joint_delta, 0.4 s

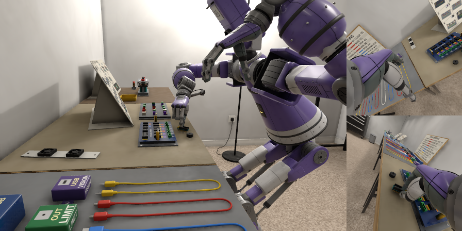R joints 120 42 -99 130 -133 33 -137, 420 58 24, 8 31 -95, 41 86 31, 0, tips 15 37 123, 17 52 124, 7 45 63, -10 43 56. L joints 147 97 -61 127 100 -100 31, 348 367 259, 0 0 -100, -100 0 0, 96, tips 15 12 123, 21 -106 124, 4 -106 125, -13 -107 122. Torso joints 280. Base. Camera 565 965 317, -11 -96 -26, -99 12 1

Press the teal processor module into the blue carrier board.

R498500500499498499500500t500504499i501495498m500500501r500500501
